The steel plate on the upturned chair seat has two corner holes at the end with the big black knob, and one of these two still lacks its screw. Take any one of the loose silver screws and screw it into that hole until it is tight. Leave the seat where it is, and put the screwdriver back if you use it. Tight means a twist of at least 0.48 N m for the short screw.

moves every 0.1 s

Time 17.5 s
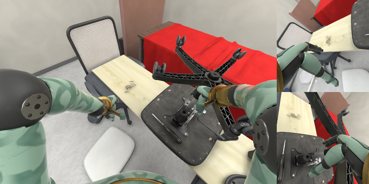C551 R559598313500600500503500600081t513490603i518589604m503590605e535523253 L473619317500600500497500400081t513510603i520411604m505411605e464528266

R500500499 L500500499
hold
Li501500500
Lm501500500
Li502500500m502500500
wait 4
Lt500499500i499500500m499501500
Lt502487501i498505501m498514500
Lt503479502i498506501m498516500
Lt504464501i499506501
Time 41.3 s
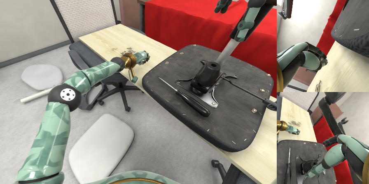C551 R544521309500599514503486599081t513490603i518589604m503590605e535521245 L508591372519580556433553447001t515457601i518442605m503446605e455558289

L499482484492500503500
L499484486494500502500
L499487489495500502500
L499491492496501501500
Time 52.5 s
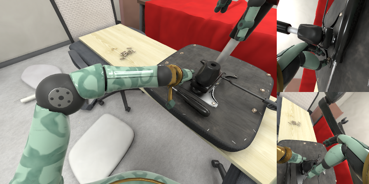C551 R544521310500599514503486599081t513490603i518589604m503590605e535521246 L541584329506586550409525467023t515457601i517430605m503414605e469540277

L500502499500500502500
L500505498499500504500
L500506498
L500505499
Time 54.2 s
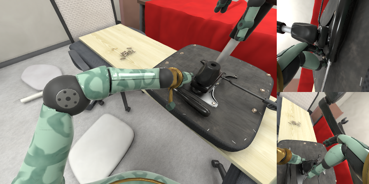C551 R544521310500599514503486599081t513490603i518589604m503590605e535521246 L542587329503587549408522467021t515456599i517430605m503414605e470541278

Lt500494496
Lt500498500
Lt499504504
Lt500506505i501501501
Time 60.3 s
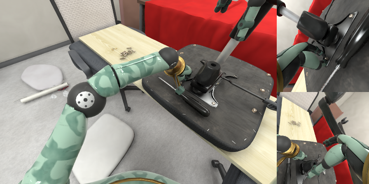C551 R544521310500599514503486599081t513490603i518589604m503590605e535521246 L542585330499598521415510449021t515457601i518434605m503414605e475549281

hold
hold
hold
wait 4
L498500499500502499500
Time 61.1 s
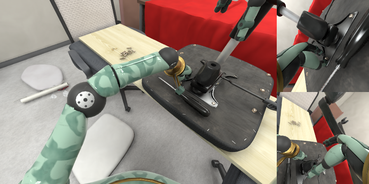C551 R544521310500599514503486599081t513490603i518589604m503590605e535521246 L541585330499598521415510449023t515457601i518430605m503414605e475549281

L498500499500505499500
L498501499500507498500
L498501499500508498500
L497501499500508498500
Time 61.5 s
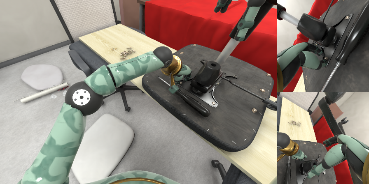C551 R544521310500599514503486599081t513490603i518589604m503590605e535521246 L541586330504598521410513459023t515457601i518430605m503414605e473550283

L498502499501507498500
L499502499501504499500
L499502498
L499501498
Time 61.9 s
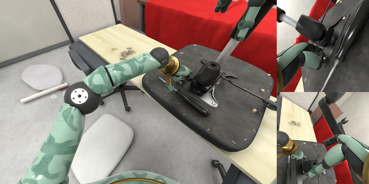C551 R544521309500599514503486599081t513490603i518589604m503590605e535521246 L541586330506598521408514464023t515457601i518430605m503414605e471551284

hold
hold
L498500498500502498500
L498501498501503497500
hold
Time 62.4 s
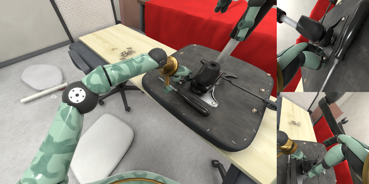C551 R544521310500599514503486599081t513490603i518589604m503590605e535521246 L541587330509597521407516466023t515457601i518430605m503414605e469552285

hold
L500500499
hold
hold
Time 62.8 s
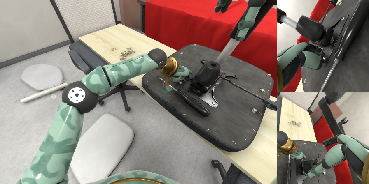C551 R544521310500599514503486599081t513490603i518589604m503590605e535521246 L541587330509597522407516466023t515457601i518430605m503414605e469552285

hold
Li500507500
hold
hold
Li500503500
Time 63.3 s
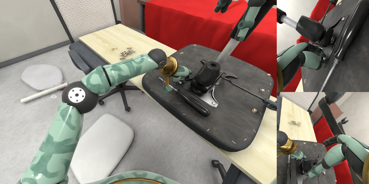C551 R544521310500599514503486599081t513490603i518589604m503590605e535521246 L541587330509597522407517466020t514458601i518436605m503414605e469552285

Lt501499499i500505499
Li500506499
Lt501497497i500507499
Lt500496497
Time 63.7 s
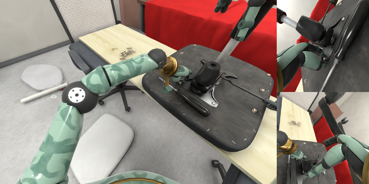C551 R544521310500599514503486599081t513490603i518589604m503590605e535521246 L541587330509597522407517466019t515458600i518439605m503414605e469552285

Lt500495496i500505500
Lt501492495
hold
hold
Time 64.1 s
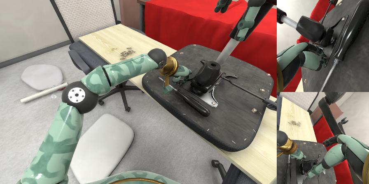C551 R544521310500599514503486599081t513490603i518589604m503590605e535521246 L541587330509597522407517466016t515454598i518438606m503414605e469552285

L499501499t499504505i500491500
Lt498505505i500485499
Lt498507506i499485499
Lt499504502i500493499
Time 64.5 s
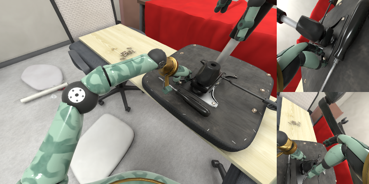C551 R544521310500599514503486599081t513490603i518589604m503590605e535521246 L541587330509597522407517466027t513459603i518425605m503414605e469552285

Lt500501500i500503500
Lt501498497i500507500
hold
Lt500500498i500504501
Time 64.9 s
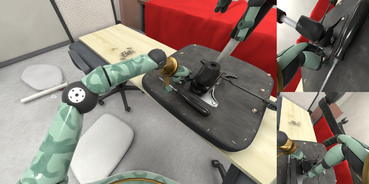C551 R544521310500599514503486599081t513490603i518589604m503590605e535521246 L541587330509597522407516466024t514459600i518431606m503414605e469552285

Lt501498498
Lt500499499i500501500
Lt500498500
hold
L499500498500500499500
L498499498499501498500
L498498497498501496500
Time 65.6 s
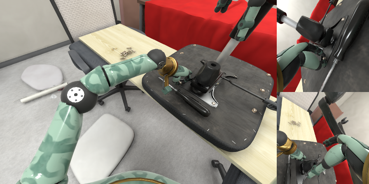C551 R544521310500599514503486599081t513490603i518589604m503590605e535521246 L541587330511597521407517467021t514457600i518432605m503414605e468552285

L499499496498502495500
L500500495498502494500
L501501496497502494500
L501501498497502495500
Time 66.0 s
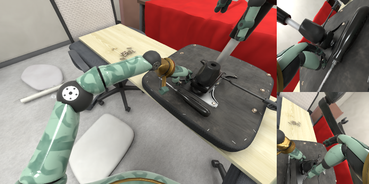C551 R544521310500599514503486599081t513490603i518589604m503590605e535521246 L542586329518597518408523468021t514457600i518432605m503414605e465553287

hold
L500500499
L500500499500500499500
hold
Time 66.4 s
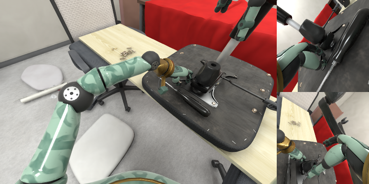C551 R544521309500599514503486599081t513490603i518589604m503590605e535521246 L542587328522596515408526469021t514457600i518432605m503414605e465554287

hold
Li500506500m500506500
Li500509500m500517500
hold
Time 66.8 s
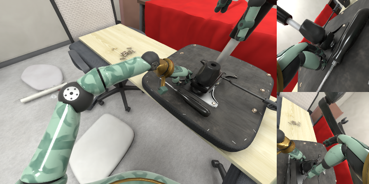C551 R544521309500599514503486599081t513490603i518589604m503590605e535521246 L542587328522596515409526469013t514457600i518438605m503424605e465555287

Li500505500
hold
hold
Lm500501500
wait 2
L498500499500498500500
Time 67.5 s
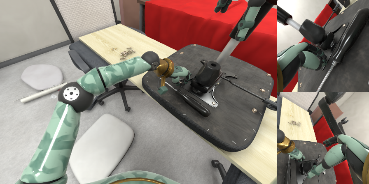C551 R544521309500599514503486599081t513490603i518589604m503590605e535521246 L542587328522596515409526469008t514457600i518441605m503431605e465555287

L498500499500496500500
L498500499500497500500
L499500499500498500500
L499500499
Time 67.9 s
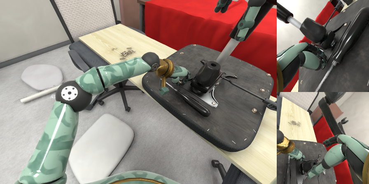C551 R544521309500599514503486599081t513490603i518589604m503590605e535521246 L542587329522596516410526465008t514457600i518441605m503431605e465553287

L499500499
hold
hold
hold
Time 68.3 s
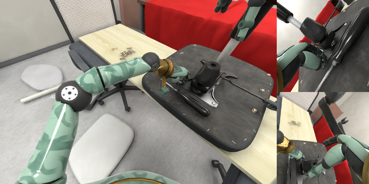C551 R544521310500599514503486599081t513490603i518589604m503590605e535521246 L542587329522596516410526465008t514457600i518441605m503431605e465553287

L499499500
hold
hold
hold
L499500499501501500500
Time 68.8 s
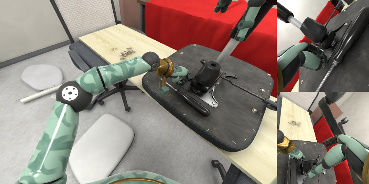C551 R544521310500599514503486599081t513490603i518589604m503590605e535521246 L542587329522596516410526465008t514457600i518441605m503431605e465553287

L498500500501502500500
L498500500500502500500
hold
L500500499500501500500t500501501
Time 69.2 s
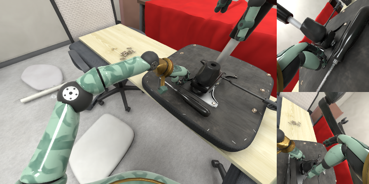C551 R544521310500599514503486599081t513490603i518589604m503590605e535521246 L542587329522596516409526467008t514457600i518441605m503431605e465554287

hold
Lt500502501
L499500499
Lt499500500
